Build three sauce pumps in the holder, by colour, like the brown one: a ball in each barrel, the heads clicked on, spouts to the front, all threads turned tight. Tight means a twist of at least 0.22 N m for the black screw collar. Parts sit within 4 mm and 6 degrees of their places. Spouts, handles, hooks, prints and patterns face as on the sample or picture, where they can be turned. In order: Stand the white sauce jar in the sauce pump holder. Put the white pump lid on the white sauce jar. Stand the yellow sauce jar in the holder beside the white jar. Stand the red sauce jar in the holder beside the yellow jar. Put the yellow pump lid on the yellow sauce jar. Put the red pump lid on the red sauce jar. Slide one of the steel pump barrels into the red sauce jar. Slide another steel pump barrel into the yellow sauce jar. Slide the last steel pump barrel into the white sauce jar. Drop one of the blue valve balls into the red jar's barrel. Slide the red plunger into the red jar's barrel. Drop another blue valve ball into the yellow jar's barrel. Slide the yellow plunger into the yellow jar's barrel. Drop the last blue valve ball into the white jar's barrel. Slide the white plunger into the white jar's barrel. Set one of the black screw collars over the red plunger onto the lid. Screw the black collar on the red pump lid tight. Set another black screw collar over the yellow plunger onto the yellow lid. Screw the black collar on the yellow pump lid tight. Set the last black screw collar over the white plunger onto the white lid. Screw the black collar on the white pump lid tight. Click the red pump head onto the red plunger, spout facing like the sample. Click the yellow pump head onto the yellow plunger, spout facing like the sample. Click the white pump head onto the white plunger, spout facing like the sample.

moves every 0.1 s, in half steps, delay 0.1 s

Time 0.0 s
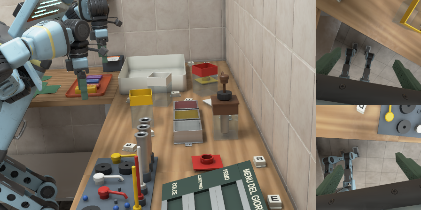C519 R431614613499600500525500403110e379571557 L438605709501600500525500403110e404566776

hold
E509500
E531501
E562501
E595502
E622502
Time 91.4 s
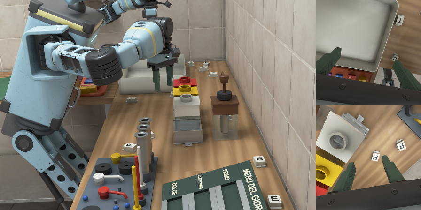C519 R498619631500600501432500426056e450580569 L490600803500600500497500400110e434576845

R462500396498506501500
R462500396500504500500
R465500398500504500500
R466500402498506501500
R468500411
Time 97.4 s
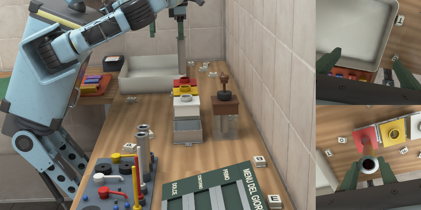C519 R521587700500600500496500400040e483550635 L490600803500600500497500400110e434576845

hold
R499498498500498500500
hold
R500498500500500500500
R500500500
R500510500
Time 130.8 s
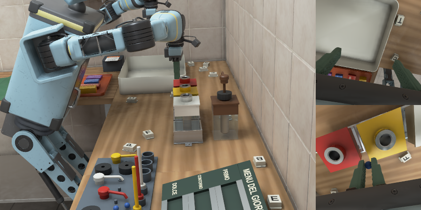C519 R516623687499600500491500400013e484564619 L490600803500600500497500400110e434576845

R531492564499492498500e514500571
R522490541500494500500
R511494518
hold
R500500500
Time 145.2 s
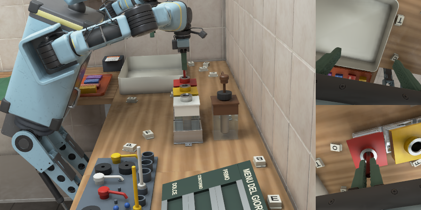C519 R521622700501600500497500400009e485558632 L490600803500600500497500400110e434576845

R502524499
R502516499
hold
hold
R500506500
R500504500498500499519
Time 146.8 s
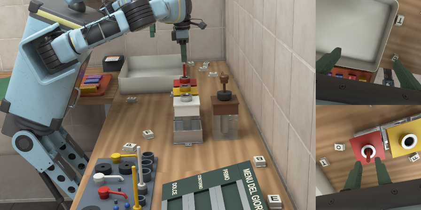C519 R520607698501600500487500401028e482549630 L490600803500600500497500400110e434576845

R464464431502538501500
R455506415502536501500
R451524408504536501500e465496400
R451528408504538501500e457498400
R449528410502536501500e455506407
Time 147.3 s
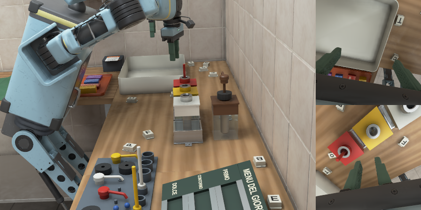C519 R509606675502600503452503412028e472545605 L490600802500600500497500400110e434576845

R449530410503536503500e449512410
R451530408503536503500
R453530407502536501500
R455528407502538501500
R455528407502538501500e424528424
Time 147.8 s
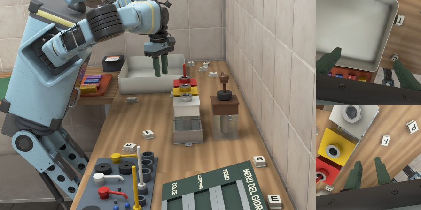C519 R495614650502600505425505434028e456552580 L490600803500600500497500400110e434576845

R459528406502536501500
R460530405502536501500
R462532403501536504500e415570437
R465530400501536502500
R468528401502536501500
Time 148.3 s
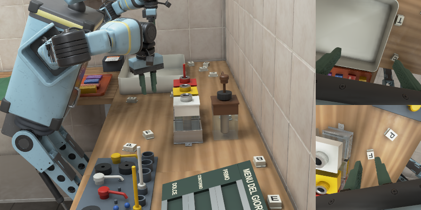C519 R485622623503600507407505465028e431567562 L490600802500600500497500400110e434576845

R468528401502538501500
R470530401501538502500
R471530398501536502500
R473530398502536501500
R473530398502538501500e420552502
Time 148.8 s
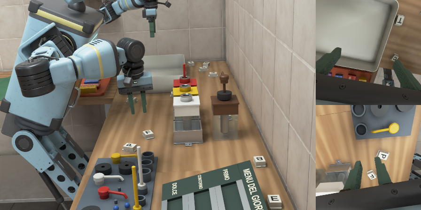C519 R477630596505599509400505500028e405584556 L490600803500600500497500400110e434576845

R475530399502538501500e433548507
R478530400502536501500e446540509
R478528400501536502500
R477528398501536502500
R479528398502536499500e469518509
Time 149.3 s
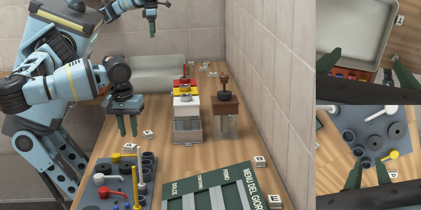C519 R471638567507599509406503535028e390593558 L490600803500600500497500400110e434576845

R481530397502536499500e477514507
R482530399502538501500e487508504
R484528399502538501500e497508503
R485526396500536500500e508498498
R485528398500536500500e512494497
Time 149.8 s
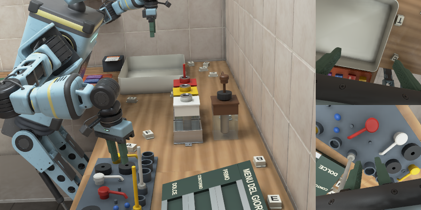C519 R466645539510599509424502565028e387595559 L490600803500600500497500400110e434576845

R485530402502536501500
R489522410502532499500
R492518429500526500500
R497510453498518501500
R500504477
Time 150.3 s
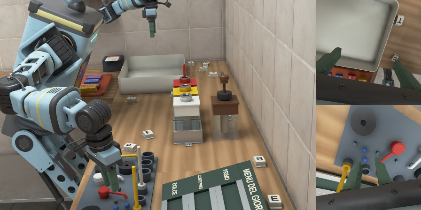C519 R463651517511599508445500583028e393592558 L490600802500600500497500400110e434576845

hold
hold
hold
hold
R502514501
R505528503
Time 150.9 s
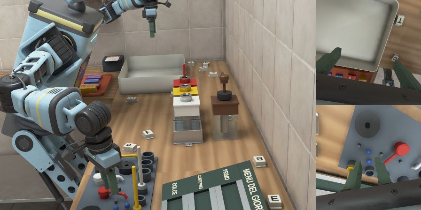C519 R463652517512599507445500584028e394591558 L490600803500600500497500400110e434576845

R507544504
R508552506e515482496
R505548505e517480495
R502540501e516486498
R502528499e512490499
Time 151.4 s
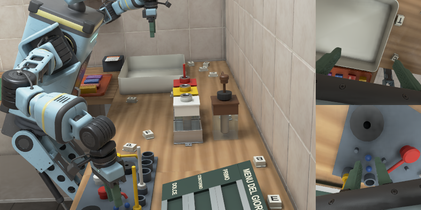C519 R465664518511599508445500584028e398588557 L490600803500600500497500400110e434576845

R502518499e508494500
Re502498501
hold
hold
R498502499
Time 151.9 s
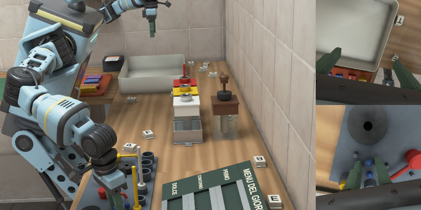C519 R465668518512599508445500584028e399587557 L490600803500600500497500400110e434576845

hold
R500500500500500500472
hold
hold
hold
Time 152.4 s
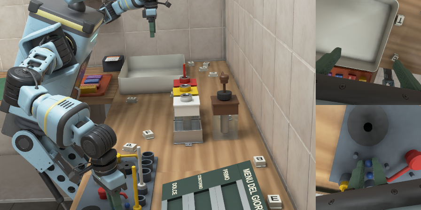C519 R465668518511599508445500584014e399587557 L490600803500600500497500400110e434576845

hold
hold
R500482500
R500464500
R500446500
R501432502
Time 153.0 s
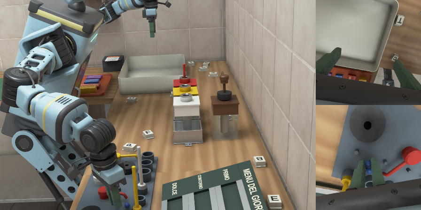C519 R465661518512599508445500584013e397587557 L490600803500600500497500400110e434576845

R500426506500492500500
R502428514500482500500
R505438538498472501500
R510448566498464501500e478508504
R512466586498458499500e478512504
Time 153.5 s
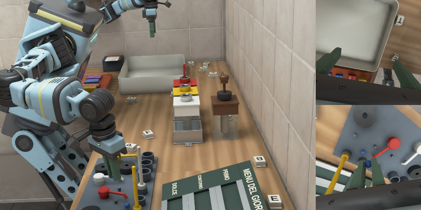C519 R466642526510599508429502571013e391588558 L490600803500600500497500400110e434576845

R515480598498456499500e480506504
R515486604498456499500e490506503
R516488608498454501500
R518486607500454500500
R516488606500454500500
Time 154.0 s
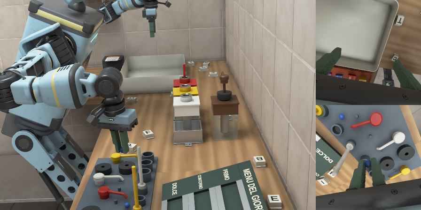C519 R470638555507599509406504535013e389588558 L490600803500600500497500400110e434576845

R519486603498456499500
R524486605498456499500e534494495
R528486604498454499500
R531486601498454499500
R534486598498456501500
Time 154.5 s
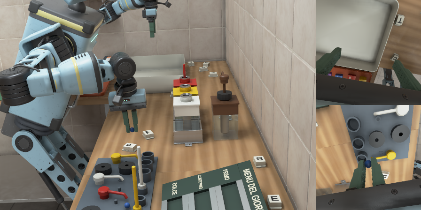C519 R476634583505600508400505492013e399585556 L490600803500600500497500400110e434576845

R536486598498456501500
R539486599498456499500
R543486598498456499500
R544486598498456499500e601462517
R546486595499456498500e603462527
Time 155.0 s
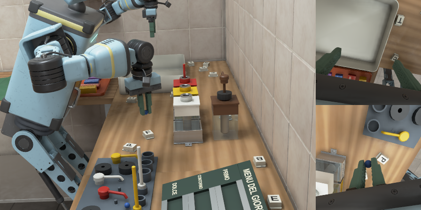C519 R486630610501600506413504451013e424576559 L490600803500600500497500400110e434576845

R548484595498454499500e602462537
R548486595498454499500e602468546
R550484594498456499500e599468555
R550488594498456499500e597476562
R551484591498456499500e588476568
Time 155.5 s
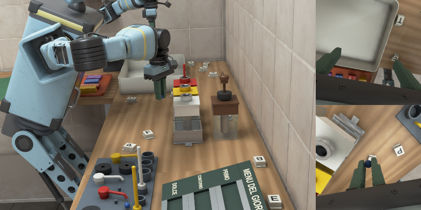C519 R499626637500600504442503419013e453567572 L490600803500600500497500400110e434576845

R552484589498456499500e581478573
R554486588498456499500e576484578
R555486590498454499500e572486584
R551488585498458499500
R547488578498462499500
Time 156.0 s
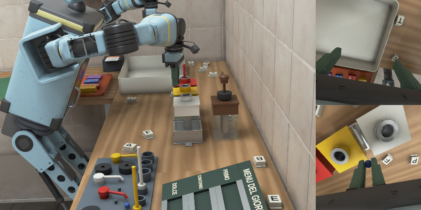C519 R514622661499600501481501402013e473563595 L490600803500600500497500400110e434576845

R537490558499470498500
R526494538499480498500
R511498518499490498500
R504500505
hold
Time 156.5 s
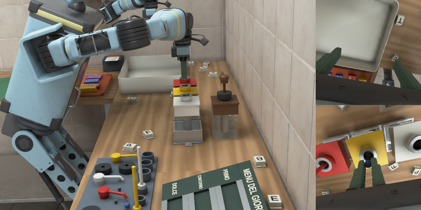C519 R520621671500600500497500400013e479563605 L490600803500600500497500400110e434576845

hold
R500510500
R499518498
R499524498
R499522498
R500520500
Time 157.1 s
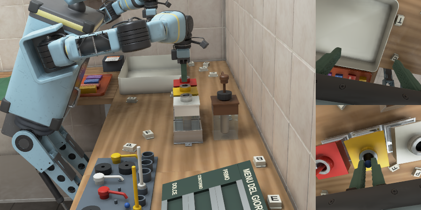C519 R519625671500600500497500400013e479565604 L490600803500600500497500400110e434576845

R500516500
R500510500
R500502500500500500511
R500500500
hold
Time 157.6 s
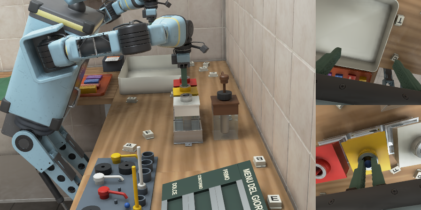C519 R519628671500600500497500400024e479566604 L490600803500600500497500400110e434576845

hold
hold
hold
hold
hold
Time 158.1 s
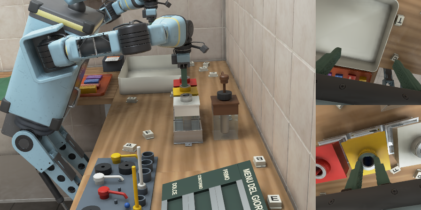C519 R519628671500600500497500400024e479566604 L490600803500600500497500400110e434576845

R499484496500502500500
R497470488500504500508
R490474457500510500500e477484463
R481488424500516500500e461488436
R475496405500518500500
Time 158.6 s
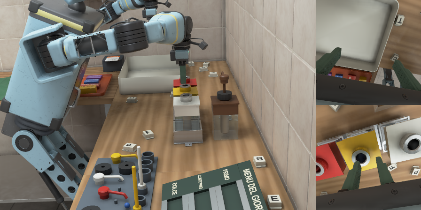C519 R517623662500600500490500401032e475564597 L490600803500600500497500400110e434576845

R473500398501518502500
R473500398501518502500
R473500399500520500500
R473500398500520500500e434510436
R473500398498518501500e434510442
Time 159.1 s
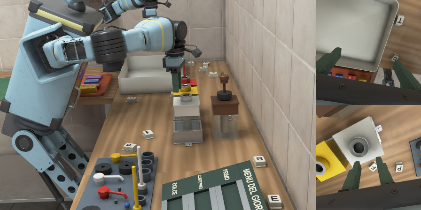C519 R510623633500600500472501404032e457567576 L490600803500600500497500400110e434576845

R475500399498518501500e433512448
R473502399500518500500e431516453
R473500398500518500500e428518460
R473502398501520502500e432520465
R473500399500520500500e436520473
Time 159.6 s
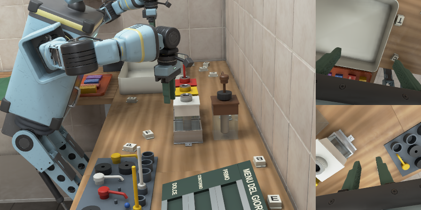C519 R503623605500600501455501411032e438571563 L490600803500600500497500400110e434576845

R473500399498518501500e437518474
R473500398500518500500e441518482
R473500398500520500500e446516484
R473502398498520501500
R473502399498518501500
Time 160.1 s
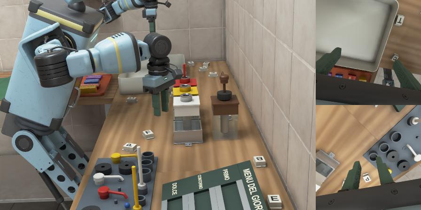C519 R496623577500600500440500420032e421576558 L490600803500600500497500400110e434576845

R473502399500518500500
R474500401500518500500
R473500398498520501500
R473500399498518501500
R473502399500518500500
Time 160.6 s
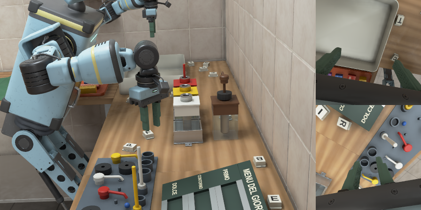C519 R489623549500600500426500432032e413579557 L490600803500600500497500400110e434576845

R473502399500518500500
R473500399500520500500
R474500401498520501500
R476500407498518501500
R478500415498516501500
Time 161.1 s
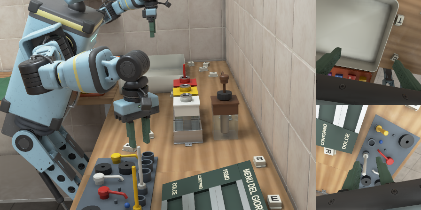C519 R482623521500600501415500447032e414579557 L490600803500600500497500400110e434576845

R483500434498512501500
R489500455498508501500
R498500478
hold
hold
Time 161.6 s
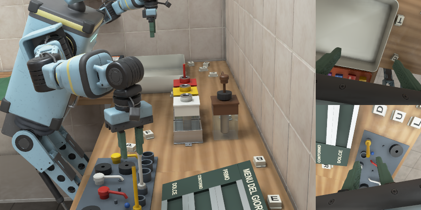C519 R480623510500600500412500452032e419578557 L490600803500600500497500400110e434576845

R500500500
R500502500
R501514498
R501530498
R501546498
R501556496
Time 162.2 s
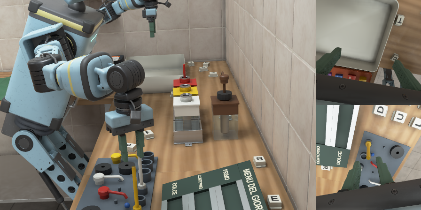C519 R480628510500600500412500452032e419579557 L490600803500600500497500400110e434576845

R499552498
R500544500
R500532500
R500522500
R500510500
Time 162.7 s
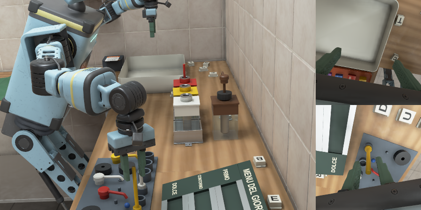C519 R480640510500600500412500452032e419581557 L490600803500600500497500400110e434576845

hold
R500500500
hold
R500500500500500500468
hold
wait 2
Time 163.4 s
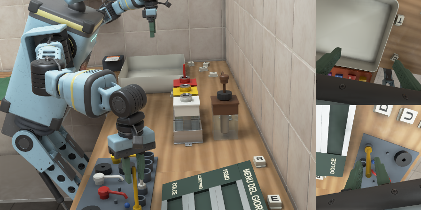C519 R480641510500600500412500452011e419581557 L490600803500600500497500400110e434576845

hold
hold
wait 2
R500482500
R500462500
R500444500500498500500
